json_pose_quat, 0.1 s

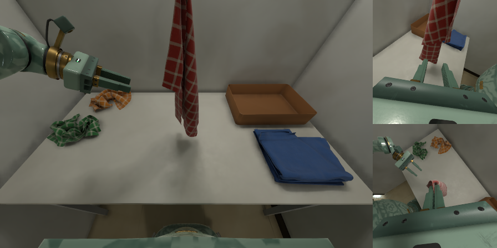R 530 -17 593, 20 54 -82, 94 -35 0, 2. L 478 176 357, 26 -82 -51, -95 -31 0, 36. Base. Head 0 49. Camera 152 0 552, 66 0 -75, 0 -100 0
{"right": {"position": [0.530, -0.017, 0.593], "rotation": [0.172, -0.783, -0.545, -0.246], "gripper": 0.002}, "left": {"position": [0.478, 0.176, 0.357], "rotation": [0.293, 0.704, -0.511, 0.398], "gripper": 0.036}, "base": [0.000, 0.000, 0.000], "head": [-0.001, 0.850]}

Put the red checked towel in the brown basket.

{"right": {"rotation": [0.172, -0.782, -0.546, -0.246], "gripper": 0.001}, "left": {"position": [0.480, 0.153, 0.373], "rotation": [0.323, 0.669, -0.542, 0.394]}}
